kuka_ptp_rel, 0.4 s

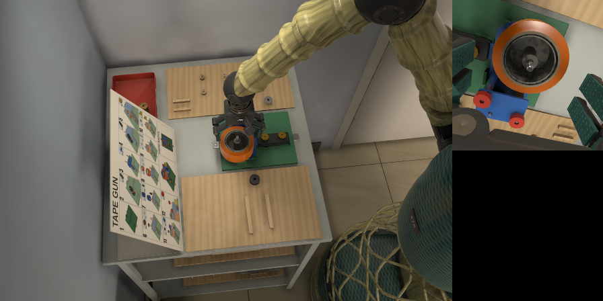R joints 148 0 -15 122 17 -28 60, 610 -346 126, 0 0 -100, 100 4 0, 112. Torso joints 661. Base. Camera 682 320 1286, -2 -46 -89, -100 7 -1

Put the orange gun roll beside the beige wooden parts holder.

PTP_REL {A1 -0.75, A2 0.02, A3 0.37, A4 -0.06, A5 0.25, A6 0.71, A7 0.08}
